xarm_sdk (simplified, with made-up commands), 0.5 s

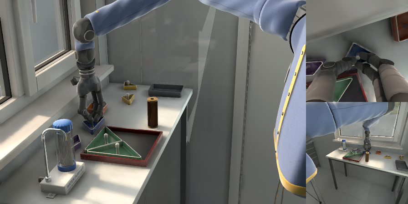R 853 -382 48, -4 -2 -100, -39 -92 3, 0, tips 0 -12 176, 15 15 178, -15 4 175. Base. Camera 282 1115 746, 20 -91 -37, -98 -20 -2
arm.set_servo_cartesian([852.5, -382.1, 47.9, 178.3, 1.5, -23.3])
arm.set_gripper_position(0)
arm.move_thumb(0.0, -12.1, 176.1)
arm.move_index(15.2, 14.9, 178.5)
arm.move_middle(-15.2, 3.7, 175.2)
base.move(0.0, 0.0, 0.0)

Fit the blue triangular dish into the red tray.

arm.set_servo_cartesian([850.4, -381.0, 82.2, 178.3, 1.6, -24.5])
arm.move_thumb(0.0, -4.4, 172.6)
arm.move_index(15.2, 4.5, 174.5)
arm.move_middle(-15.2, 3.4, 175.2)
base.move(0.1, 0.1, 0.0)
